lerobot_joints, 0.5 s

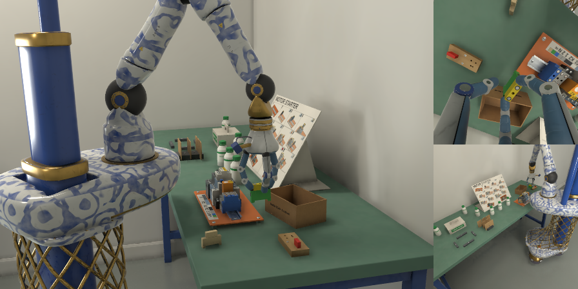R joints 55 26 -9 124 4 29 -121, 228 -337 123, -2 -3 -100, 57 82 -4, 38, tips 0 -23 147, 25 14 147, -26 13 146. Torso joints 547. Base. Camera -689 -1045 516, 71 67 -24, 68 -73 -2
{"j1.pos": 54.7, "j2.pos": 25.6, "j3.pos": -8.6, "j4.pos": 124.5, "j5.pos": 3.6, "j6.pos": 29.2, "j7.pos": -120.9, "grip.pos": 27, "thumb_x.pos": 0.0, "thumb_y.pos": -22.8, "thumb_z.pos": 146.9, "index_x.pos": 25.1, "index_y.pos": 14.2, "index_z.pos": 147.3, "middle_x.pos": -26.0, "middle_y.pos": 13.2, "middle_z.pos": 146.1, "t1.pos": 546.7, "forward.pos": 0.0, "left.pos": 0.0, "turn_left.pos": 0.0}

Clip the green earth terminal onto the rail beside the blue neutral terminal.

{"j1.pos": 54.6, "j2.pos": 25.8, "j3.pos": -8.7, "j4.pos": 124.2, "j5.pos": 3.7, "j6.pos": 29.4, "j7.pos": -120.7, "grip.pos": 16, "thumb_x.pos": 0.0, "thumb_y.pos": -22.7, "thumb_z.pos": 146.9, "index_x.pos": 13.8, "index_y.pos": 13.2, "index_z.pos": 143.8, "middle_x.pos": -14.9, "middle_y.pos": 12.2, "middle_z.pos": 142.7, "t1.pos": 546.7, "forward.pos": -19.2, "left.pos": 51.9, "turn_left.pos": 0.0}
